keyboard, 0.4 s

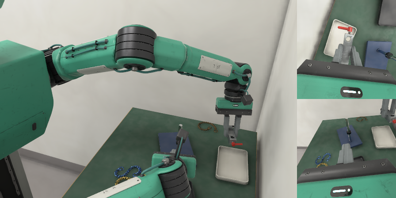R 79 540 598, 13 43 89, 99 0 -15, 0. L 285 566 731, -2 96 -27, -100 1 8, 21. Base. Camera 720, 0 51 86, 100 0 0

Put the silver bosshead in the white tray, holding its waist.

L> d17 f71 s6 e2 x21
